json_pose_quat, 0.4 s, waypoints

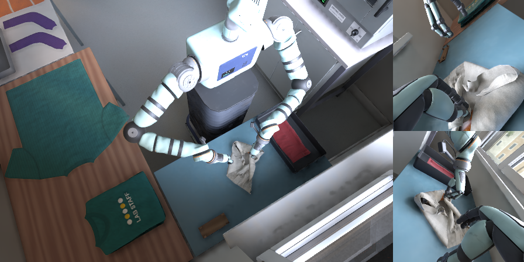R 373 -239 128, 0 0 -100, 58 82 0, 66, tips 13 -1 105, 18 78 106, 3 78 105. L 409 -64 51, -1 0 -100, -54 84 0, 0, tips 11 -31 105, 18 -37 104, 4 -37 104. Base. Camera 542 -439 1258, -30 14 -94, 50 86 -3
{"right": {"position": [0.373, -0.239, 0.128], "rotation": [0.000, 0.302, 0.953, 0.001], "gripper": 0.066, "thumb": [0.013, -0.001, 0.105], "index": [0.018, 0.078, 0.106], "middle": [0.003, 0.078, 0.105]}, "left": {"position": [0.409, -0.064, 0.051], "rotation": [0.002, 0.283, -0.959, -0.001], "gripper": 0.000, "thumb": [0.011, -0.031, 0.105], "index": [0.018, -0.037, 0.104], "middle": [0.004, -0.037, 0.104]}, "base": [0.000, 0.000, 0.000]}

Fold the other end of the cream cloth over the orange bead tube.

{"right": {"gripper": 0.067, "thumb": [0.013, -0.001, 0.104], "middle": [0.004, 0.079, 0.105]}, "left": {"position": [0.408, -0.064, 0.049], "thumb": [0.018, -0.071, 0.080], "index": [0.013, -0.014, 0.088], "middle": [0.004, -0.026, 0.097]}}
